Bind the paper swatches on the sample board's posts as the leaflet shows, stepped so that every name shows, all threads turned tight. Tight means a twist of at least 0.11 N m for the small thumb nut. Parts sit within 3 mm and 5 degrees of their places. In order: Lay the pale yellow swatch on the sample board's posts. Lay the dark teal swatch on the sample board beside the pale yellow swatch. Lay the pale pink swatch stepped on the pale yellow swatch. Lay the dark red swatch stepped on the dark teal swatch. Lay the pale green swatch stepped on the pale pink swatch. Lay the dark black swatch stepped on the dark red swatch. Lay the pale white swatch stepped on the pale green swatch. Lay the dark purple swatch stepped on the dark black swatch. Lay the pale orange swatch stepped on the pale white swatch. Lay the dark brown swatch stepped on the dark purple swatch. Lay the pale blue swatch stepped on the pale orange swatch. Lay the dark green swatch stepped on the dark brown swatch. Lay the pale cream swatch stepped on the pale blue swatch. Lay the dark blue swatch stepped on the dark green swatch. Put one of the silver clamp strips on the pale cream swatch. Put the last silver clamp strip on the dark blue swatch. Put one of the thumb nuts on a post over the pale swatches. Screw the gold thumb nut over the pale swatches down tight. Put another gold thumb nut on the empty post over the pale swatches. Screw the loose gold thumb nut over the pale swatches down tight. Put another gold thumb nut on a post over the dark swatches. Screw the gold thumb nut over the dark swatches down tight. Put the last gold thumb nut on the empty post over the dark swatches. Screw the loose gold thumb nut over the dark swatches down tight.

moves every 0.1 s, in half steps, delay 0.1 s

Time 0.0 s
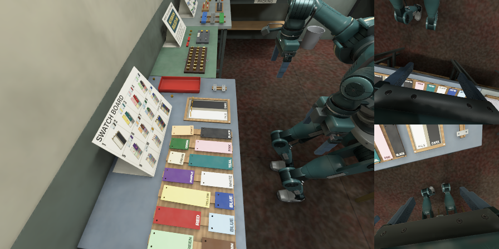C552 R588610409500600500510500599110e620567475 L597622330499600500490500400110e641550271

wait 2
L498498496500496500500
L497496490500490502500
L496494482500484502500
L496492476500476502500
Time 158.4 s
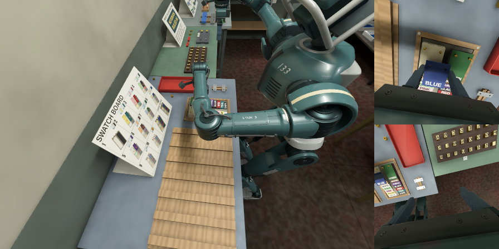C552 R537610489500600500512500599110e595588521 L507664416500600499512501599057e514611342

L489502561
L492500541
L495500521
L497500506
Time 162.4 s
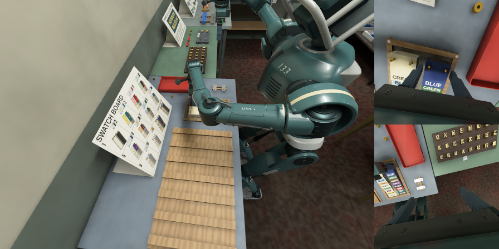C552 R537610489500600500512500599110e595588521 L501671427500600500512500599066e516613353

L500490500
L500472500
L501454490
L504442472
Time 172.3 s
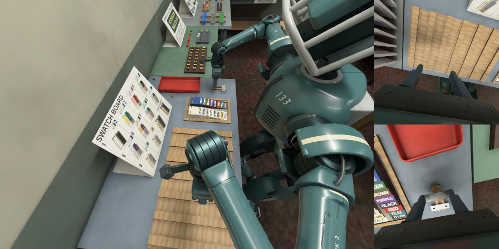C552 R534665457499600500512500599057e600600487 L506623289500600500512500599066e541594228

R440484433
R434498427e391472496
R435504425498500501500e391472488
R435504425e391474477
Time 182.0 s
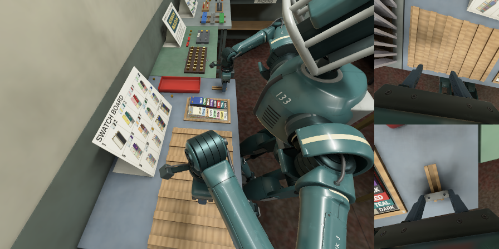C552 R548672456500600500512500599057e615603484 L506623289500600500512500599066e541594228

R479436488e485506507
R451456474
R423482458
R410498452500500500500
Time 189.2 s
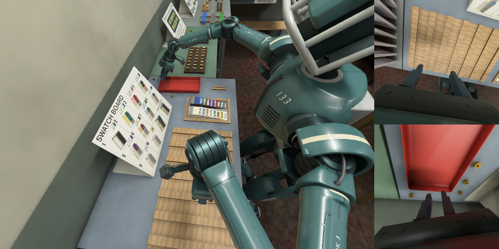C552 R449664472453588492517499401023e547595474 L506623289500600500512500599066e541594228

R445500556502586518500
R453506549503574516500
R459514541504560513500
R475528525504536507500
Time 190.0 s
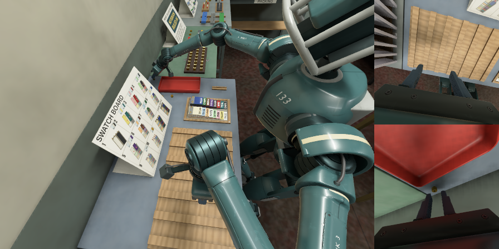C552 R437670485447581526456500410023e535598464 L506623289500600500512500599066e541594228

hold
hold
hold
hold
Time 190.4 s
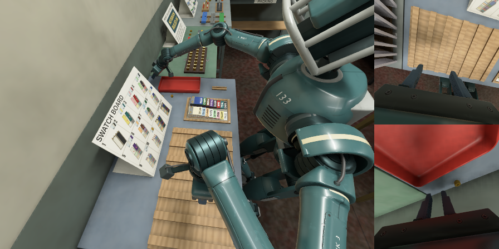C552 R437670484447581526456500410023e535598464 L506623289500600500512500599066e541594228

R496512495
R493522492
R490524495
R490518501
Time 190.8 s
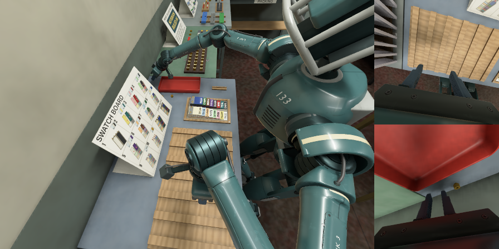C552 R435674484447581526456500410023e533600462 L506623289500600500512500599066e541594228

R491516503
R493516504500500500476
R494510502
hold
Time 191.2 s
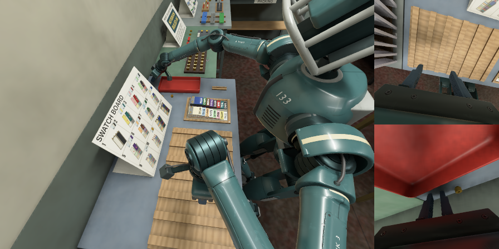C552 R434677484447581526456500410008e531604460 L506623289500600500512500599066e541594228

hold
R502496499
R508484497
R515468495
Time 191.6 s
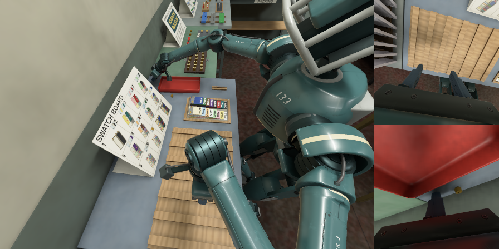C552 R434675484447581526456500410000e532602461 L506623289500600500512500599066e541594228

R515444493
R514428491500498500500
R519438475500482500500
R530460456500462500500
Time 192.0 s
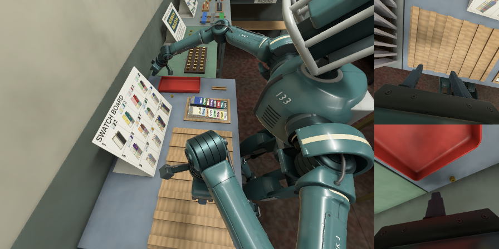C552 R438662481446581523461500408000e538593467 L506623289500600500512500599066e541594228

R544484435499442498500
R556498416499426498500
R562504406500420500500
R565506405500418500500
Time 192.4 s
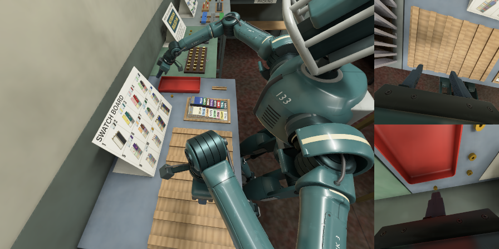C552 R451660461442581489518500402000e552592477 L506623289500600500512500599066e541594228

R567506404499418498500
R568506406499418498500
R570506407498418501500
R572506407498418501500
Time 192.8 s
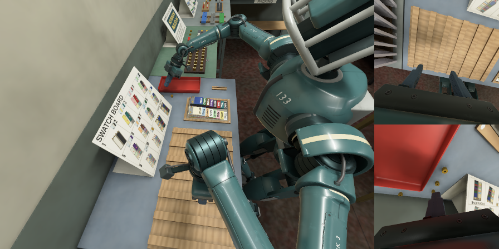C552 R465661443456581462566501425000e559597481 L506623289500600500512500599066e542594228

R573506408499418498500
R575506410499418498500e479506492
R576506412497418499500e475504487
R575504414497420499500e467506483
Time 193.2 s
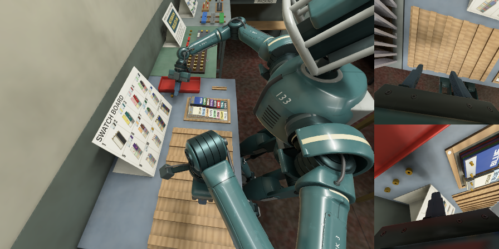C552 R483662421491581442599500484000e556599480 L506623289500600500512500599066e541594228

R569504422499426498500
R558504434500436500500
R544504454500452500500
R532502468499468498500
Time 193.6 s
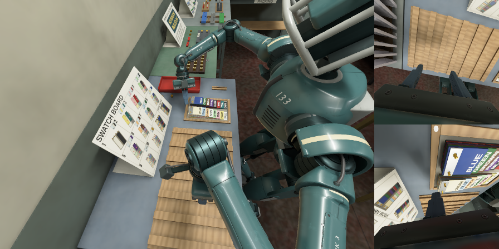C552 R494663409514581443597500525000e549600476 L506623289500600500512500599066e541594228

R516500484499482498500
hold
hold
hold
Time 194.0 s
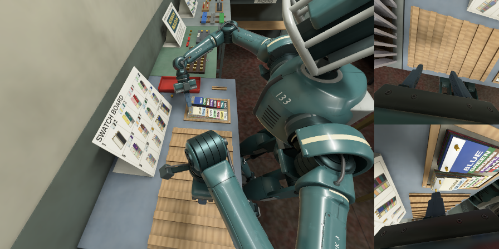C552 R496663407519581444595500533000e547600475 L506623289500600500512500599066e541594228

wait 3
R487500513500514500524
R473500528500530500500
R458500545500546500500
R446502560500558500500
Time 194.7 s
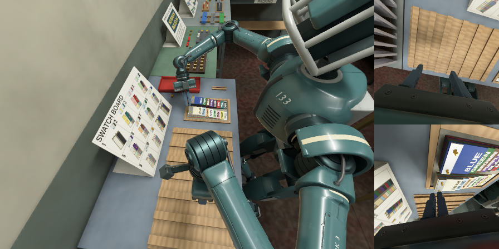C552 R492663411511581442598500518015e551600477 L506623289500600500512500599066e541594228

R435502572500570500500e532490519
R428502581501578502500
R426500583501580502500
R428500587500580500500
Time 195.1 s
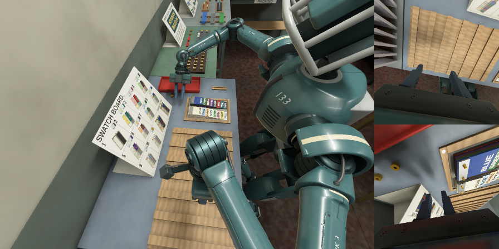C552 R477663428479581445593500463024e557599481 L506623289500600500512500599066e541594228

R428500589500580500500
R428502589501580502500
R430500588501580502500
R431500590503580501500e474472485
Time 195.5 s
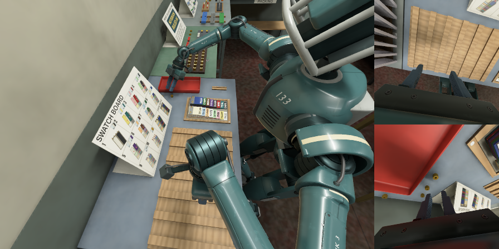C552 R460663450449581471549499413024e557597480 L506623289500600500512500599066e541594228

R433500592503582501500
R433500592501582502500
R438500592500580500500
R441502589500578500500
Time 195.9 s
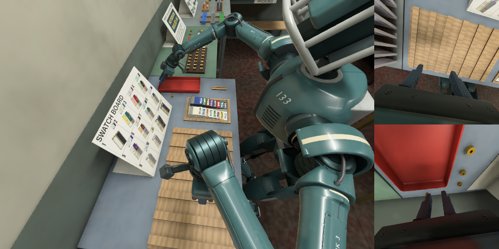C552 R447664468441581501497499400024e547593474 L506623289500600500512500599066e541594228

R452514571502564499500
R464526550502544499500
R480532528502522499500
R490532509
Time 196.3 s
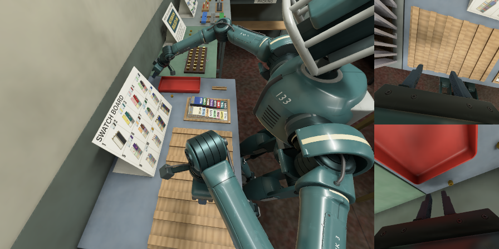C552 R437668483447581525456499410024e536597466 L506623289500600500512500599066e541594228

R496520499
hold
hold
hold
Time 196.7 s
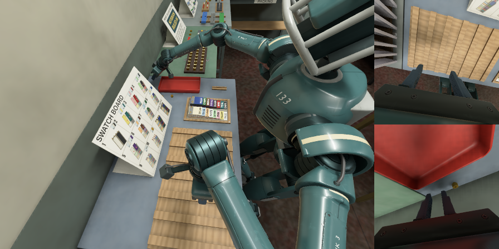C552 R437671483447581526456500410024e535598465 L506623289500600500512500599066e541594228

hold
hold
R500500500
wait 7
R492502484
R484502465
R480502452500502500500
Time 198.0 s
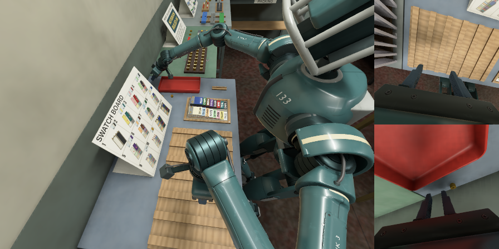C552 R435671479447581525456500410024e533598463 L506623289500600500512500599066e541594228

R479504450
R482508464
R486514484
R488518496
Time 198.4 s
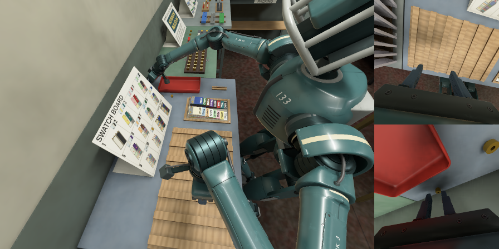C552 R431673471448581526455500410024e529600458 L506623289500600500512500599066e541594228

R489518504
R487518504
R489516506
R494510502
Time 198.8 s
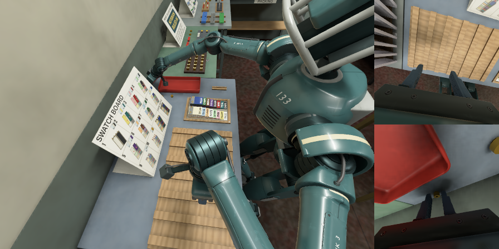C552 R428677472448581526456500410024e527604454 L506623289500600500512500599066e541594228

hold
hold
R500500500500500500476
hold
hold
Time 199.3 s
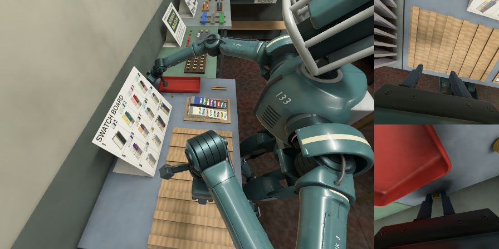C552 R428677472447581526456500410015e526605454 L506623289500600500512500599066e541594228

hold
hold
hold
R508486497
R515470493e513462521
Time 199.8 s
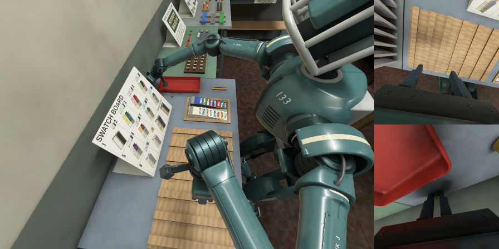C552 R429676472447581526456500410015e527603455 L506623289500600500512500599066e541594228

R515446493
R514432491500496500500
R520436483500486500500
R528452470500470500500
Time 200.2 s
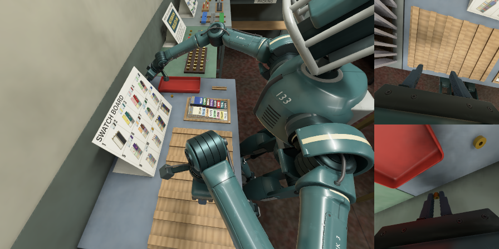C552 R433663469446581524460500408015e532593461 L506623289500600500512500599066e542594228

R544476448500446500500
R559494430499426498500
R568504420499418498500
R572504417500416500500
